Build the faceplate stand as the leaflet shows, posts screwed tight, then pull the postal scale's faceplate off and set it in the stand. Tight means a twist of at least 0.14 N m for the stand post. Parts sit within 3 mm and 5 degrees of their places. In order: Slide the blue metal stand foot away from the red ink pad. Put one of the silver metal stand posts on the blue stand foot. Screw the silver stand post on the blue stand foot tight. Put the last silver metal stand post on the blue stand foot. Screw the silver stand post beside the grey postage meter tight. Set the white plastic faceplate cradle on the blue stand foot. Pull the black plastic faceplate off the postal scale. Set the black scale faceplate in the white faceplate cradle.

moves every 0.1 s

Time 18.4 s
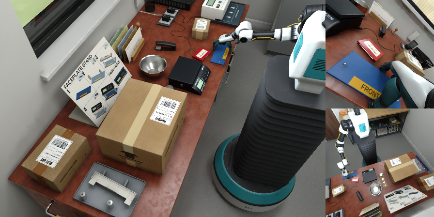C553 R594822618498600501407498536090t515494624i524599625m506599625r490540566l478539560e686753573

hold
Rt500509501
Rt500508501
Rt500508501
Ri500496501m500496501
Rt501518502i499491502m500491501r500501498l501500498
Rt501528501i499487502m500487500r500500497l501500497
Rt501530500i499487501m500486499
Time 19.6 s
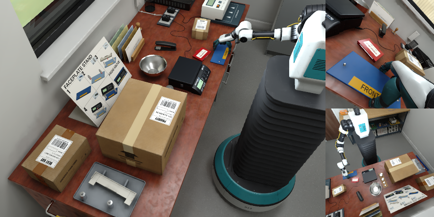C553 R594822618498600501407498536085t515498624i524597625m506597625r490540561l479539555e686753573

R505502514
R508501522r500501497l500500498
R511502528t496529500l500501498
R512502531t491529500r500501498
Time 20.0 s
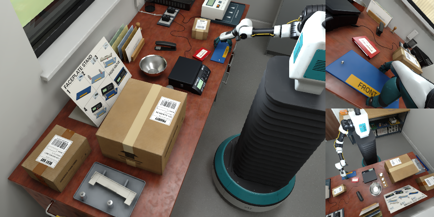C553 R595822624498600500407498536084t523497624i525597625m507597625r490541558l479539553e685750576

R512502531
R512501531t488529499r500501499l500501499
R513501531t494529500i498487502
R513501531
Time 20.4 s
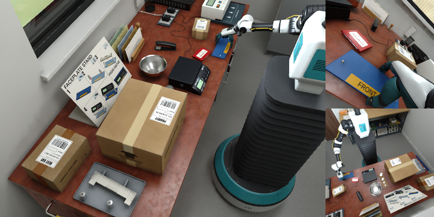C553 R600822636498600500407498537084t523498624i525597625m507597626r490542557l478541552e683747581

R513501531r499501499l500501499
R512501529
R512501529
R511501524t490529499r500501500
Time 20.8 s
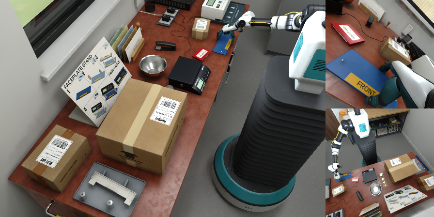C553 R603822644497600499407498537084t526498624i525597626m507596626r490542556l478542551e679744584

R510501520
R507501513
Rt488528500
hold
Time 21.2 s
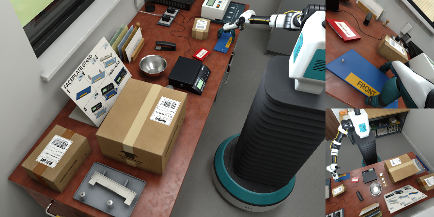C553 R605822649497600500407498537084t525498624i524597626m507596626r490543556l478542551e677743586

R503501503
hold
R503501503502498500500
R504501506502496500500
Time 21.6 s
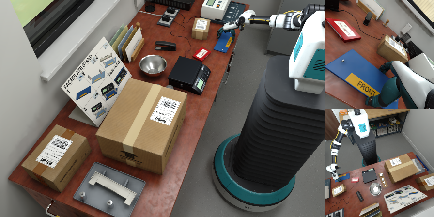C553 R605822649498600500407498536084t524498624i524597626m506596626r490543556l478542551e677743586

R505501509501495500500t488529499i500487501m501488499
R506501511501494500500
R505501512501493500500
R505501511502493500500
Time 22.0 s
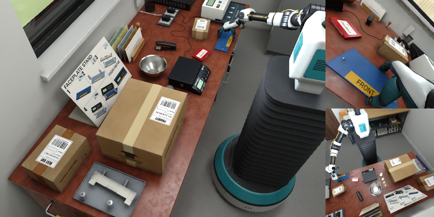C553 R605822653498600499404498529084t524498624i525597625m508596625r490543556l478542551e672742587

R504501508
R504501506502497500500
hold
hold
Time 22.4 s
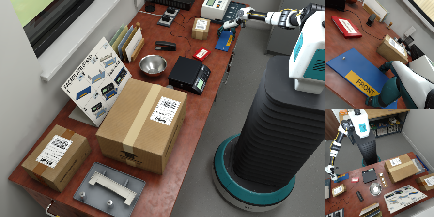C553 R606822654498600500404498527084t524498624i525598625m508596625r490543556l478542551e669742588

Rt486529500
R500499499500500500500
hold
R500499500
Rt490529499m500489500
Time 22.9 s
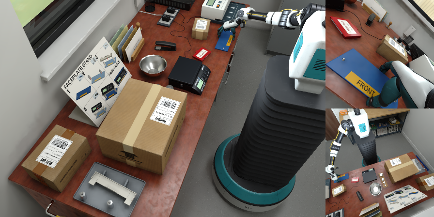C553 R606822654498600499404499528084t522497624i525597625m507596625r490543556l478542551e670742588

Rt494524500i500489501m500491500
Rt496510501i500496501m500496500
Rt500499500i500501500m500501500
Rt500497500i500503500m500503500
Rt499496500i500505500m500505500
Rt496492499i499508499m500511500r500498503l500499503
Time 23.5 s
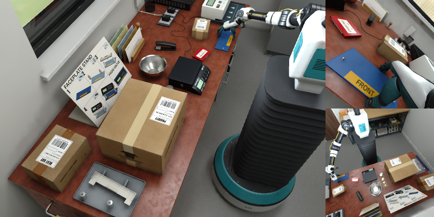C553 R606822654498600500404498527090t523494624i525600625m507597625r490543556l478542551e670742588

Rt493492498i499505499m499512500r500497504
Rt492493497m499511500r500498506l501498506
Rt493496498l501499503
Rt497500500m499503500l500500503
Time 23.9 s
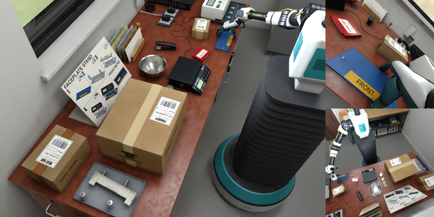C553 R606822654498600500404498527096t514485622i524605625m506611625r490540562l478540556e670742588

Rt500502501m499500500r500500502l500500502
Rt502503501m499499500r500500502
Rm500498500r500500502
R501492499501499500500m500496501r500500502l501500501
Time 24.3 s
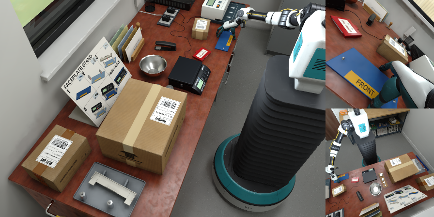C553 R606822654498600500404498527096t515487622i524605625m505610625r490540564l478540558e670742588

R503485499r500500502
R503474500m501497500
R502466499l500499501
R500460498
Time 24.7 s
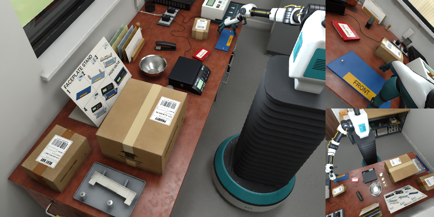C553 R606814655498600501403498526096t515488623i524605625m506606625r490540566l479540559e677736591

R500461497
R500467497
R500476498
R500486498
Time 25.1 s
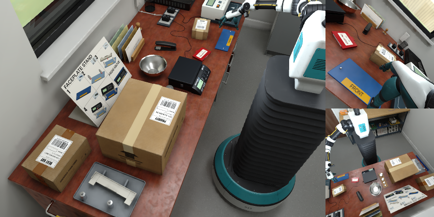C553 R606801654498600501403498526096t515488623i524605625m507606625r490540566l478539559e684724596

hold
hold
hold
hold
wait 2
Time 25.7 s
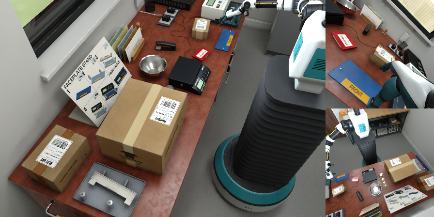C553 R606800654498600501403498526096t515488623i524605625m507606625r490540566l478539559e684722596

R501497498
hold
hold
hold
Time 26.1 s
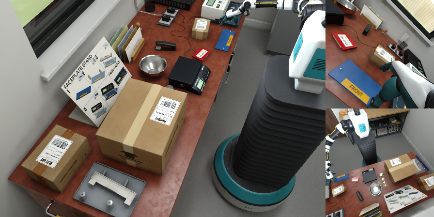C553 R607800654498600501403498526096t515488623i524605625m507606625r490540566l478539559e685722597

R498491495504496496500t500513502i500490501m500490500
R495482491507491491500t500516502i500487501m500488500
R492470485512485485500i500488500m500488500
R491464481514482481500i500490499m500488500
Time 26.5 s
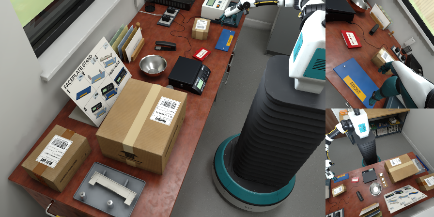C553 R605792651512598513401510512074t515504627i524592625m507594625r490540566l478539559e685717598

R490460479516479479500i500489500m500488500
R490460479517479478500t499501498i500488500m500488500
R490459478517478477500t499507499i500494500m500490500
R490460477517478477500t500510500i500495500m500495500
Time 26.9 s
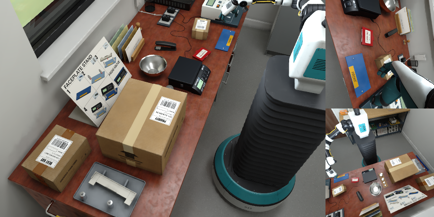C553 R602776644532585541409540489057t515508625i524580625m506580625r490540566l478539559e682717599

R489461475519479479500t500506500i500499500m500499500
R487461471521479480500t501504500i500495500m500496500r500500499
R484463466522481484500t500503500i500499500m500498500r500499500
R480465460523482489500t500505500i500497500m500497500r500500499
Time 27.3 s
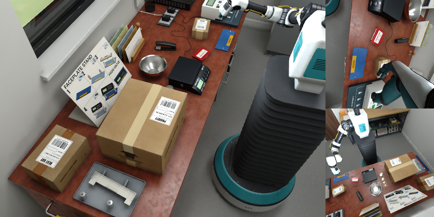C553 R596760634534560572426565481048t515514625i524577625m506577625r490540566l478539559e668740589

R478468455522485499500t500502500i500501500m500501500r500500501
R478470454518488510500t500501500
R479472457511493521500
R481476462503496530500
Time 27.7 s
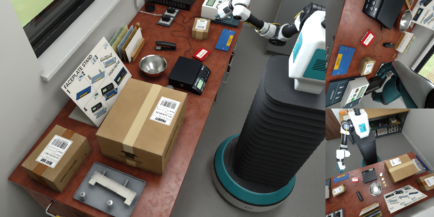C553 R588749619517546587420558484047t515516625i524577625m506578625r490540566l478539559e658757572

R483481468496500534500
R486486473491501534500
R488490477487503533500
R489493477485504532500
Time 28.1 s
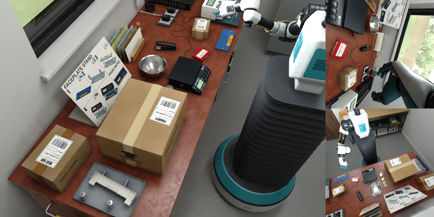C553 R581743608494557582403515483047t515516625i524577625m506578625r490540566l478539559e671754576

R489499479482506531500
R490505481480508528500
R491512485478511525500
R492518486476513523500
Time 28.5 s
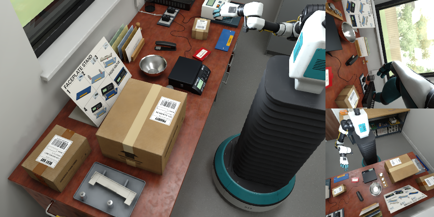C553 R577745601477571567404472497047t515516625i524577625m506578625r490540566l478539559e682752576

R493521488475513521500
R494521489475513521500
R494520490475513521500
R495519490477513519500
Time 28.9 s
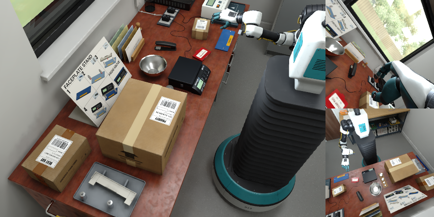C553 R574754596464582545418449528047t515516625i524577625m506578625r490540566l478539559e684760564

R496515491481510515500
R497511493487507511500
R498505496493504506500
hold
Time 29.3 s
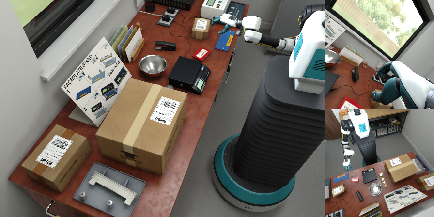C553 R573760593455583532432444547047t515516625i524577625m506578625r490540566l478539559e685764556

hold
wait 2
R499499498
R498499498
R498499499
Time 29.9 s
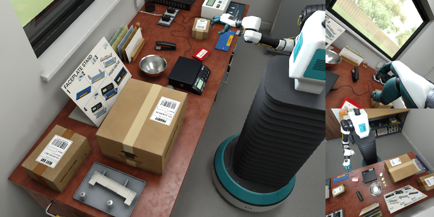C553 R573760593455583532432444547047t515516625i524577625m506578625r490540566l478539559e684764556

hold
hold
hold
B501502502
B504509508
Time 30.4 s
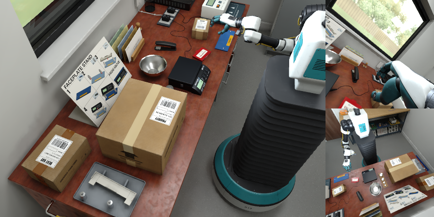C553 R572760593455583532432444547047t515516625i524577625m506578625r490540566l478539559e684764556

B509520517
R496498496500500500500 B515532527
B520542537
R495499495 B523550544
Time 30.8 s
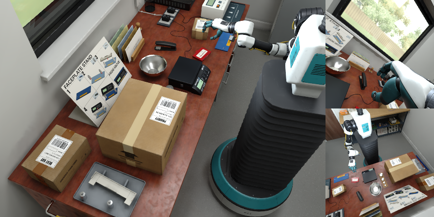C553 R560760581453583529429444543047t515516625i524577625m506578625r490540566l478539559e669765546

B525557549
B526560552
B527563555
B526560553
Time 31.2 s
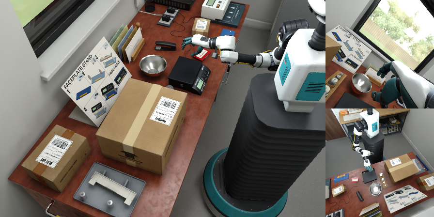C553 R526760539449583521423444531047t515516625i524577625m506578625r490540566l478539559e643765527

B525557550
B523552545
B520544538
B515534530
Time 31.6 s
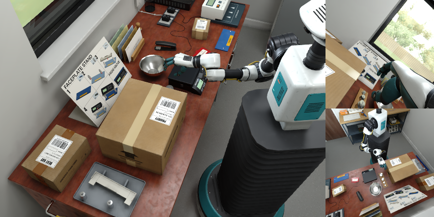C553 R504760502447583515419445521047t515516625i524577625m506578625r490540566l478539559e622764507

B511524521
B505512511
B504505506
B509508510
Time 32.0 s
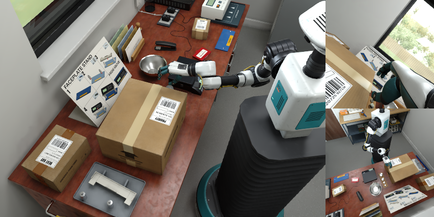C553 R499760490446583512419444517047t515516625i524577625m506578625r490540566l478539559e616764501

B519516519
B528526529
B536534538
B541540544
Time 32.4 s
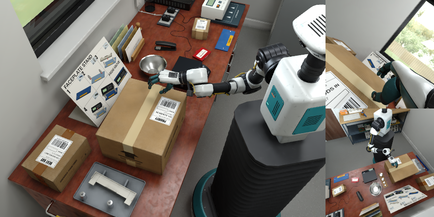C553 R485760471445583508418444511047t515516625i524577625m506578625r490540566l478539559e600766486

B546544550
B548546552
B549547553
B548547553
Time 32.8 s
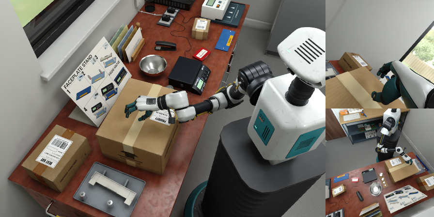C553 R461760428444583500417444499047t515516625i524577625m506578625r490540566l478539559e574764463

B545544549
B541539544
B536534538
B528526530
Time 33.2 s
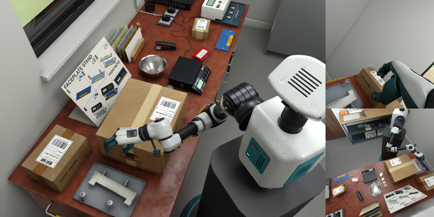C553 R446760387445583493418445488047t515516625i524577625m506578625r490540566l478539559e554764438

B519518521
B510509512
hold
hold
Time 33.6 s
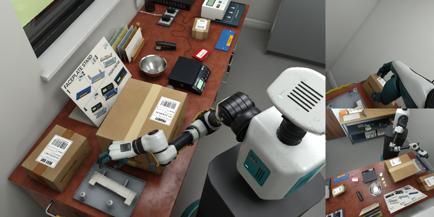C553 R443760375445583491418445484047t515516625i524577625m506578625r490540566l478539559e548764430

hold
hold
hold
R492507495501498497500
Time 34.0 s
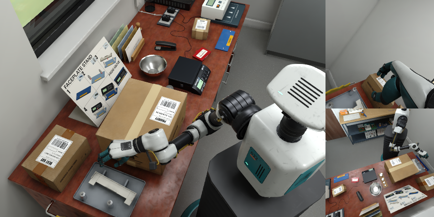C553 R443760376445583490418444485047t515516625i524577625m506578625r490540566l478539559e548764429

R483517495503497493500
R472528495504495489500
R465535493505493486500
R459540492506492484500
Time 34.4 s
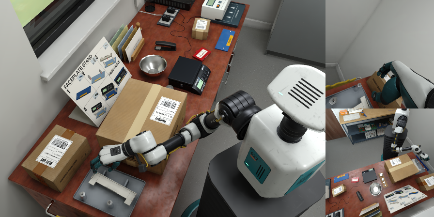C553 R436768374455589491414454478047t515516625i524577625m506578625r490540566l478539559e539765424

R458541490506492483500
R458542490506492483500
R459541491505492484500
R462538492505492485500
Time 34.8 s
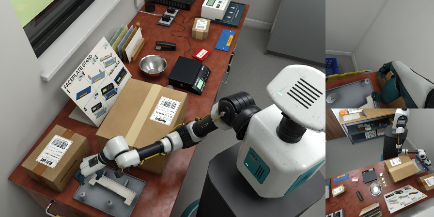C553 R419786371478597495409478465047t515516625i524577625m506578625r490540566l478539559e522763410

R465535492505493486500
R472528493504494489500
R480521495503496492500
R489512498502498495500
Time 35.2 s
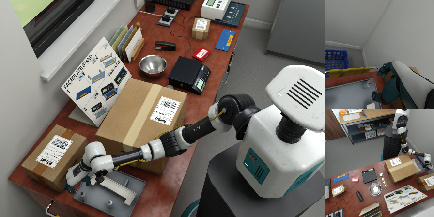C553 R406801369498600499411498455047t515516625i524577625m506578625r490540566l478539559e506755396

R496504498
hold
hold
hold
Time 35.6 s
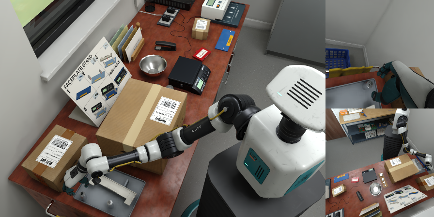C553 R405803368500600500411500455047t515516625i524577625m506578625r490540566l478539559e504754394

hold
hold
R502498501
hold
R502497501
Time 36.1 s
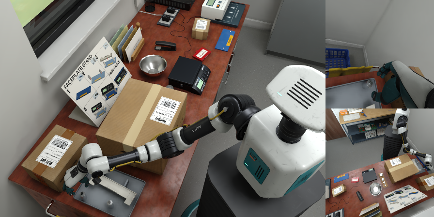C553 R405803368500600500411500455047t515516625i524577625m506578625r490540566l478539559e504754394

hold
hold
hold
R504505494
R506512489
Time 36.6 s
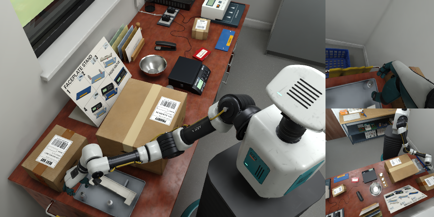C553 R405803368500600500411500455047t515516625i524577625m506578625r490540566l478539559e505754394

R506519490
R503520496
R501520499
R501517500
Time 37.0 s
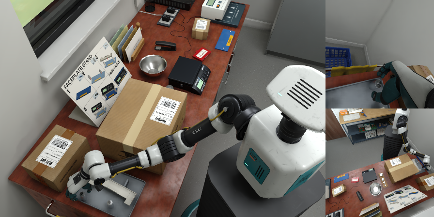C553 R406813365500600500411500455047t515516625i524577625m506578625r490540566l478539559e505755391

R501509500
hold
hold
R502498499
hold
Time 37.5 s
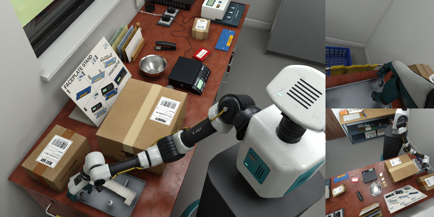C553 R406815366500600500411500455047t515516625i524577625m506578625r490540566l478539559e505755390

hold
Rt500505500i500495500m500495500
hold
Rt500505500i500495500m500495500
Rt500505500i500495500m500495500
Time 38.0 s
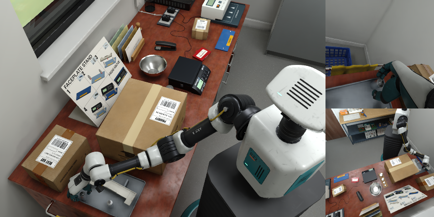C553 R406815365500600500411500455038t515520625i524573625m506573625r490540566l478539559e505755390

Rt500505500i500495500m500495500
Rt500505500i500495500m500495500
Rt500505500i500495500m500495500
Rt500505500i500495500m500495500
